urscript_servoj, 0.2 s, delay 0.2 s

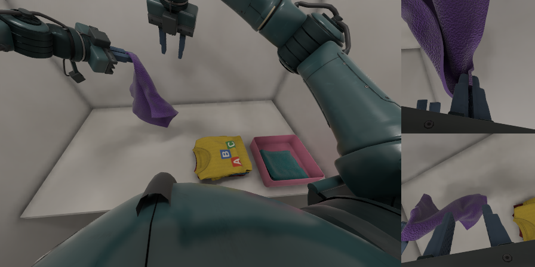R joints 99 16 -68 75 78 -98 77, 572 -46 1183, 36 14 -92, -30 -92 -25, 40. L joints 134 33 -141 95 7 11 80, 606 87 1164, 59 -67 -45, 79 34 51, 3. Torso joints 411. Base. Head -14 50. Camera 104 -19 1335, 62 -16 -77, -24 -97 0
servoj([1.7312, 0.2876, -1.1853, 1.3055, 1.3628, -1.7109, 1.3377]) # right
rq_move(162) # right
servoj([2.3380, 0.5815, -2.4623, 1.6646, 0.1180, 0.1917, 1.3944]) # left
rq_move(249) # left
set_torso([0.411])
set_base([0.000, 0.000, 0.0000])
set_head([-0.2455, 0.8727])

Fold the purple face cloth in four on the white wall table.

servoj([1.7605, 0.2832, -1.1675, 1.3143, 1.3831, -1.7465, 1.3556]) # right
servoj([2.5414, 0.5655, -2.5648, 1.7445, -0.4351, 0.2591, 1.9016]) # left
rq_move(255) # left
set_torso([0.412])
